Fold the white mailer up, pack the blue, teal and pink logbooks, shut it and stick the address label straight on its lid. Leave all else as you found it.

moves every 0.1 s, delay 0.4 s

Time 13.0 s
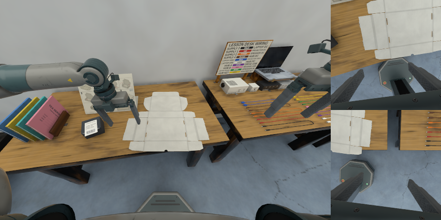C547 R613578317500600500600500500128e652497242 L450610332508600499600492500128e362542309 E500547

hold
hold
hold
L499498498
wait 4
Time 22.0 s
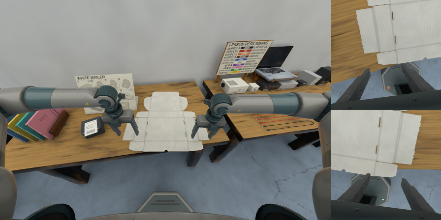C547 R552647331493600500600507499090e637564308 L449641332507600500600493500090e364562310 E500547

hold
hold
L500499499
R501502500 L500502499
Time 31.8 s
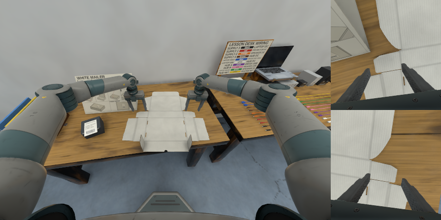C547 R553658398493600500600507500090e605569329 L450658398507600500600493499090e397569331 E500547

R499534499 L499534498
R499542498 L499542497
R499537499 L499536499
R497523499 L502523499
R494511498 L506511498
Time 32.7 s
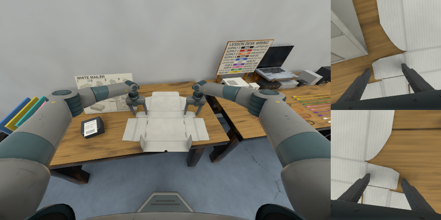C547 R553672398493600500600507500090e601576329 L450672398507600500600493499090e400577330 E500547

R496494499 L505495499
R496487499 L504488499
R495478499 L506479499
R492471498 L508471498
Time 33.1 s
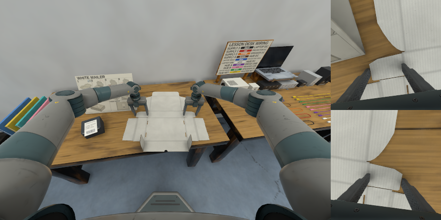C547 R551672398495600500600505500091e599577331 L452672399506600500600494500091e402577332 E500547

R488467498 L512467498
R484466498 L516466498e505482506
R480468499 L520467499
R478470499500500502500 L522470499
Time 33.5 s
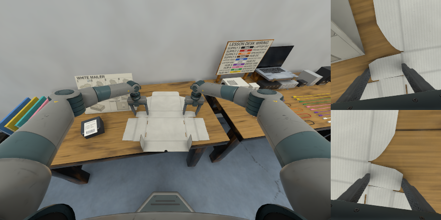C547 R550669398495600500600505500091e600574330 L453668398506600500600494500091e401575331 E500547

R482479499 L519479499
R489489499 L511489499500500498500
R501502499500500506500 L499502499500500494500
R511511499500500509500 L488511499500500491500
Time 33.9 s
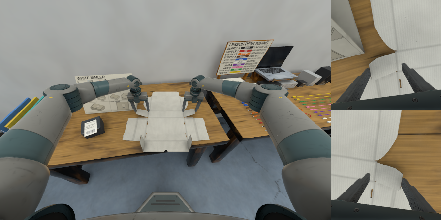C547 R546658398495600500600505500091e600569332 L457657398506600500600494500091e402569333 E500547

R518519499500500512500 L481519499500500488500
R521524499500500514500 L479524499500500487500
R519529499500500514500 L481529498500500486500
R515531499500500513500 L485531498500500487500
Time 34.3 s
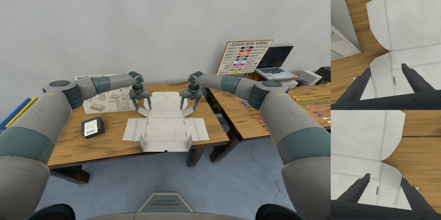C547 R545656398491600500600509500091e601569331 L458656399509600500600491500090e400569333 E500547

R506521499500500512500 L495521499500500488500
R496506499501500511500 L504506499501500489500
R488488499501500508500 L512488499501500492500
R486475498501500506500e502492502 L515475499501500494500
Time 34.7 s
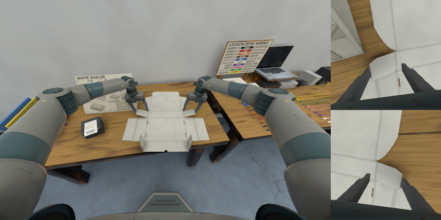C547 R550664398479598500598521500090e608576326 L453663398522598500598478500090e393576328 E500547

R484469498 L516469499
R482468498500500502495 L517469499500500498495
R477473499 L523473499
R472479499500500500487 L529478498500500499490
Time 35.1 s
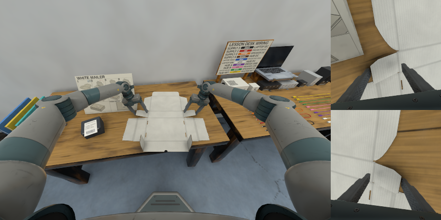C547 R549666398468595500595532500090e610579324 L454666398532595500595468500090e391579326 E500547

R467486499 L533485499
R465493498500500500490 L535492499500500500489
R465499498 L535499499
R466503499500500501489 L533504499500500500490
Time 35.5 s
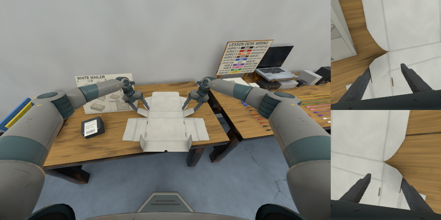C547 R544656398466594500594534500076e609574326 L459657398534594500594466500076e392575328 E500547

R467508499 L534508499
R467512499500500500495 L533512498500500500495
R468517498 L532517498
R471521498 L529521498
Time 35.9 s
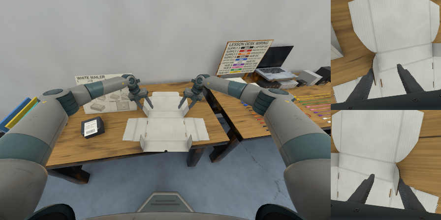C547 R533654398466594500594534500055e603574329 L470654398534594500594466500055e398575330 E500547

R476525498 L523524499
R482525499 L518525499
R489520499 L512521499
R493515499 L507515498
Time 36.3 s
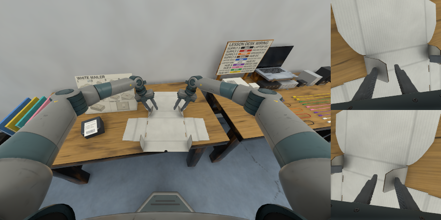C547 R522660398466594500594534500050e595577331 L482659398534594500594466500050e406578333 E500547

L504508499
R499502499 L501502498
R502493499 L498493499
R505484499 L495484499
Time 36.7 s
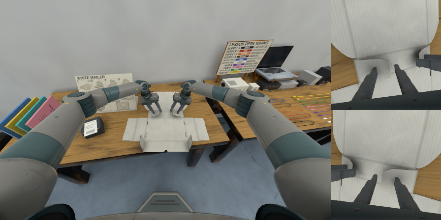C547 R517666398466594500594534500050e590581332 L486666398534594500594466500050e412582333 E500547

R510471499 L490471499e489483502
R514461499 L485461499
R522456498 L478456498
R529454498e525472497 L470455498
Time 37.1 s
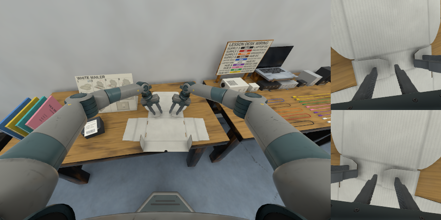C547 R517666398466594500594534500050e590581332 L486666398534594500594466500050e411581333 E500547

R539455498500500495500e524468497 L461455498500500505500
R545458495500500490500 L455458496500500510500
R550468487499500488500 L450468487499500512500
R553480478499500488515 L447480477499500512515
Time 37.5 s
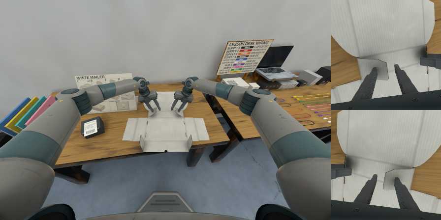C547 R522655398466594501594534500050e598574331 L481655398534594500594466500050e404574333 E500547

R554493469499500489500 L446493468499500511500
R552502463500500490516 L448502463500500510525
R549511459500500491500 L452510459500500508500
R545518457500500493500 L455518457499500507500
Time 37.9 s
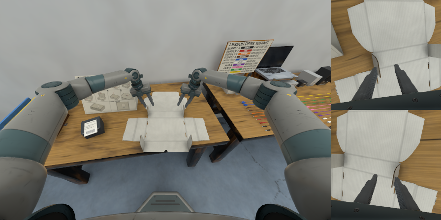C547 R536644396475597501597525500051e607564329 L467643396525597500597475500050e394565330 E500547

R540524456499500494500 L460525455499500506500
R537530455499500495500 L463530454499500505500
R535533454499500495500 L466533454499500505500e472510476
R532532456 L469532456500500504500e474507477
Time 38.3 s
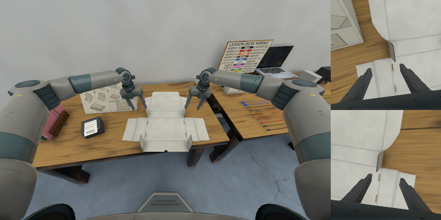C547 R554645384486599501599514500080e621562321 L449645384514599501599486500080e381563323 E500547

R523523467500500497500 L477523467e483506484
L487512481500500502500
L495504492
hold
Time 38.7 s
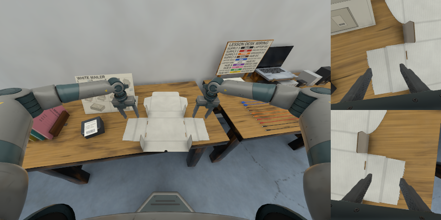C547 R565655370492600501600508500080e631565313 L438655370509600500600491500080e370565315 E500547

hold
hold
R500499498
hold
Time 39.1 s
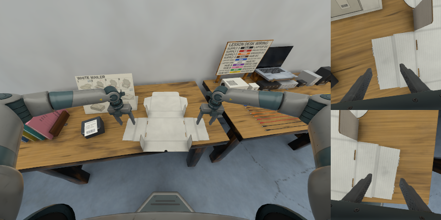C547 R568658365493600501600507500080e634566310 L435658366507600501600493500080e368566313 E500547

R500499498 L500498498
R500498498
hold
hold
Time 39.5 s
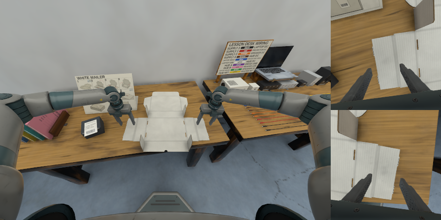C547 R568659365493600500600507500080e634566310 L435659365507600500600493500080e368566312 E500547

hold
hold
R501517499 L500517499
R501534499 L501534498
R501543498e490519505 L501543497
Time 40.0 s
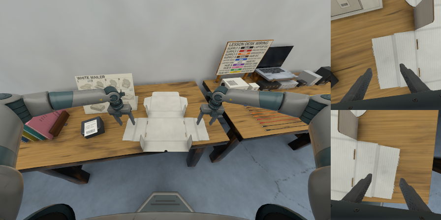C547 R568658365493600500600507500080e634566310 L435658365507600500600493500080e367566312 E500547

R500537499e490517505 L501537498
R497524499 L503524499
R493511498500500499500 L507511499500500501500
R491504498 L510504499
R490501498 L511501499500501501500
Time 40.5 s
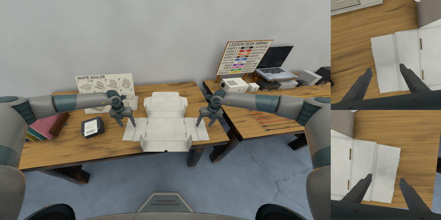C547 R569669365493600500600507500080e632571311 L435669365507600500600493500080e370572313 E500547

R492501499500500499500 L509501499
R494500499 L506500499
R495496499 L505496499
R495491499 L506491499
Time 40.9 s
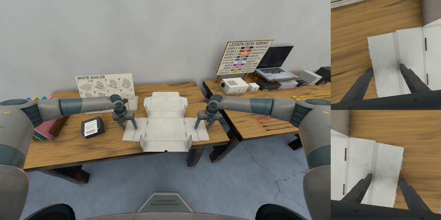C547 R567672365494600500600506500080e630573313 L436672365505600500600495500080e372573315 E500547

R494484499 L507484499
R492478499 L509478499
R488474499 L512474499
R484472499 L516472499
